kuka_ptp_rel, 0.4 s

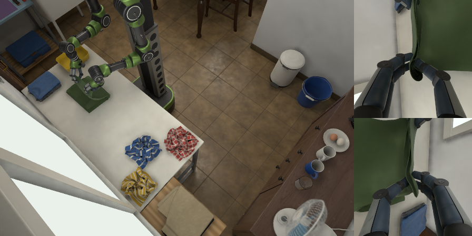R joints -13 -11 114 14 -99 -7, 468 -66 421, 61 43 -67, 70 12 71, 0, tips 0 -12 145, 12 6 146, -12 5 147. L joints -13 -11 114 14 -99 -7, 469 65 421, 60 -43 -67, -70 13 -71, 0, tips 0 10 146, 12 -7 147, -12 -6 147. Torso joints 787. Base. Camera 653 1134 1827, -29 -31 -91, -68 73 -3

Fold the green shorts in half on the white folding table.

R: PTP_REL {A1 0.89, A2 8.20, A3 -11.03, A4 0.41, A5 -5.03, A6 0.43}
R: GRIP(0.0)
L: PTP_REL {A1 1.00, A2 7.99, A3 -10.92, A4 0.38, A5 -4.66, A6 0.54}
